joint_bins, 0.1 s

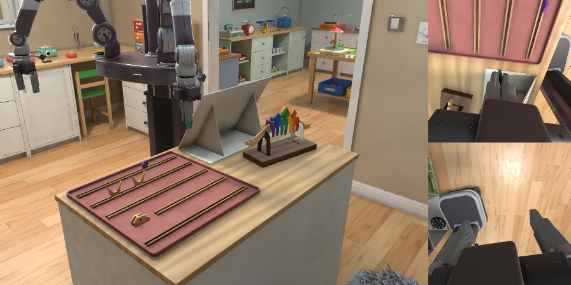R joints 43 21 32 100 0 27 -43, 323 -433 198, 0 0 -100, 0 -100 0, 94. L joints 44 17 34 103 0 26 -61, 306 421 199, 0 -1 -100, -28 -96 1, 5. Torso joints 786. Base. Camera 1382 1152 650, -80 -46 -39, -50 87 0

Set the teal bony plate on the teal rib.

128 128 128 128 128 128 128 255 139 131 122 120 128 138 117 1 128 128 128 128
